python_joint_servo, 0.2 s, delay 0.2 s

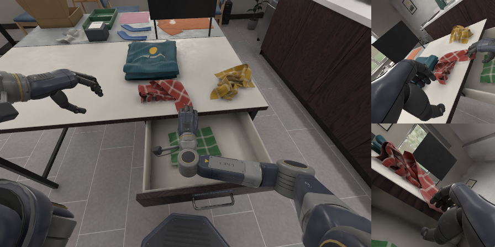R joints 15 44 -98 94 -39 -77 91, 527 53 789, 71 7 -71, 70 7 71, 53, tips 15 13 124, 22 81 126, 4 81 126, -13 81 122, -28 83 109. L joints 87 61 -46 113 94 -85 -18, 415 318 982, 29 -19 -94, -79 51 -34, 52, tips 15 -13 124, 21 -80 125, 4 -81 125, -13 -81 122, -28 -83 110. Torso joints 448. Base. Head 5 52. Camera 107 8 1302, 61 5 -79, 9 -100 0
right.servo_j([0.265, 0.776, -1.711, 1.636, -0.675, -1.351, 1.592])
right.gripper.move(0.053)
right.move_thumb(0.015, 0.013, 0.124)
right.move_index(0.022, 0.081, 0.126)
right.move_middle(0.004, 0.081, 0.126)
right.move_ring(-0.013, 0.081, 0.122)
right.move_little(-0.028, 0.083, 0.109)
left.servo_j([1.512, 1.065, -0.807, 1.969, 1.644, -1.479, -0.312])
left.gripper.move(0.052)
left.move_thumb(0.015, -0.013, 0.124)
left.move_index(0.021, -0.080, 0.125)
left.move_middle(0.004, -0.081, 0.125)
left.move_ring(-0.013, -0.081, 0.122)
left.move_little(-0.028, -0.083, 0.110)
torso.move(0.448)
base.move(0.000, 0.000, 0.000)
head.move(0.087, 0.907)

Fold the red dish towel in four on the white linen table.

right.servo_j([0.263, 0.783, -1.699, 1.637, -0.660, -1.346, 1.582])
right.gripper.move(0.045)
right.move_thumb(0.015, 0.020, 0.124)
right.move_index(0.021, 0.078, 0.125)
right.move_middle(0.004, 0.077, 0.125)
right.move_ring(-0.013, 0.074, 0.122)
right.move_little(-0.028, 0.076, 0.109)
left.move_index(0.021, -0.081, 0.125)
